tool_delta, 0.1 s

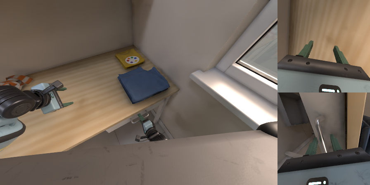R 11 613 225, -44 41 80, -19 -91 37, 42. L -363 390 255, -4 80 61, 41 57 -72, 68. Base. Head -6 54. Camera 1302, 0 81 58, 100 0 0

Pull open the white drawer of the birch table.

R500500500500500500497 L500499499500500500500 B500500500
